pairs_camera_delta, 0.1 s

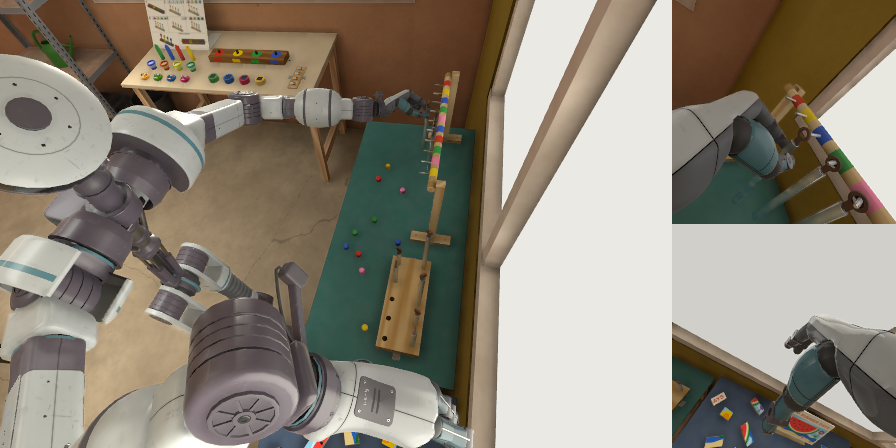R 70 231 450, 13 54 83, 96 15 -24, 119, tips 21 -14 152, 30 130 154, 6 130 155. L 349 -436 1394, 89 45 -1, -41 79 -45, 3, tips 22 -41 153, 24 -72 155, 9 -56 79. Base. Camera 1253, -13 -54 -83

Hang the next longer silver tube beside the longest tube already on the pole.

R: position x=+0 y=+0 z=+0 thumb thumb_x=+0 thumb_y=+0 thumb_z=+0 | L: position x=+4 y=+0 z=-2 rotation rx=+0.4 ry=+0.4 rz=-0.9 grip=-2 thumb thumb_x=+1 thumb_y=-9 thumb_z=-2 index index_x=+1 index_y=+9 index_z=-3 middle middle_x=+0 middle_y=+1 middle_z=+1 | base forward=+0 left=+0 turn_left=+0.0
